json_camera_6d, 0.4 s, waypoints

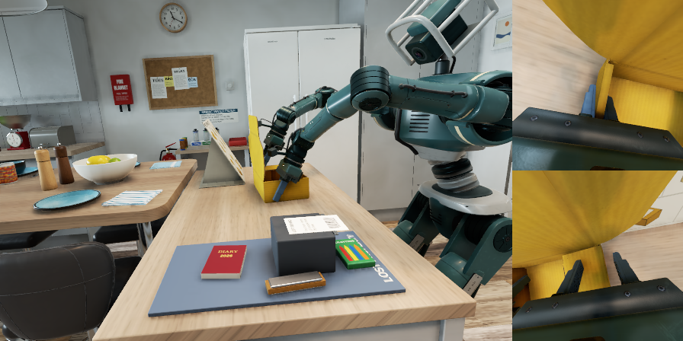R 25 -31 1163, -45 88 14, -15 -23 96, 55. L 66 88 966, -41 90 13, -16 -21 96, 9. Base. Camera 328, -6 -97 -23
{"right": {"position": [0.025, -0.031, 1.163], "rotation": [-0.882, -0.411, -0.232, -0.148, -0.226, 0.963], "gripper": 0.055}, "left": {"position": [0.066, 0.088, 0.966], "rotation": [-0.897, -0.377, -0.233, -0.160, -0.214, 0.964], "gripper": 0.009}, "base": [0.000, 0.000, 0.000]}

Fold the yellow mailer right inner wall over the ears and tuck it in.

{"right": {"position": [0.027, 0.024, 1.181], "rotation": [-0.883, -0.411, -0.229, -0.146, -0.223, 0.964], "gripper": 0.035}, "left": {"position": [0.066, 0.095, 0.969], "rotation": [-0.885, -0.406, -0.226, -0.147, -0.216, 0.965], "gripper": 0.000}, "base": [0.000, 0.000, 0.000]}
